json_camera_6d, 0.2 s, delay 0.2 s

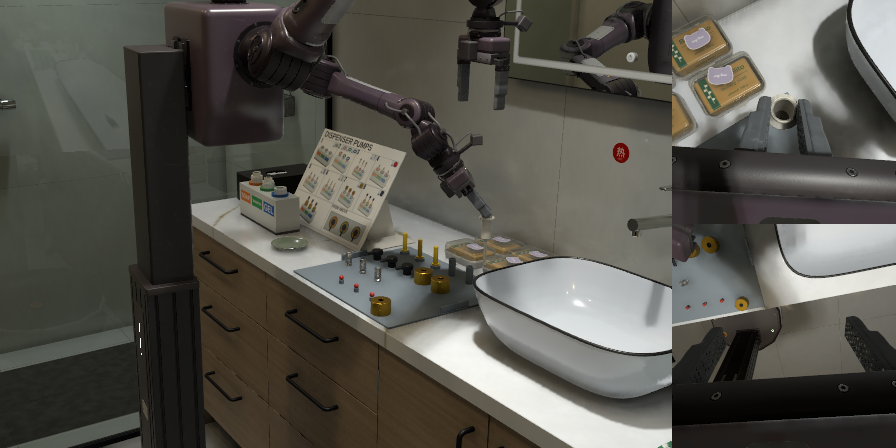R 284 -245 1656, 0 96 29, 44 27 -86, 110. L 346 -32 1959, 64 75 17, -8 29 -95, 23. Base. Camera 746, 0 -96 -29
{"right": {"position": [0.284, -0.245, 1.656], "rotation": [0.900, -0.123, 0.419, 0.437, 0.265, -0.860], "gripper": 0.110}, "left": {"position": [0.346, -0.032, 1.959], "rotation": [0.763, -0.599, -0.243, -0.077, 0.289, -0.954], "gripper": 0.023}, "base": [0.000, 0.000, 0.000]}

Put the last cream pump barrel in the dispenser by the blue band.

{"right": {"position": [0.283, -0.246, 1.657], "rotation": [0.900, -0.124, 0.419, 0.437, 0.263, -0.860], "gripper": 0.110}, "left": {"position": [0.281, -0.066, 2.016], "rotation": [0.763, -0.599, -0.242, -0.077, 0.288, -0.954], "gripper": 0.018}, "base": [0.000, 0.000, 0.000]}
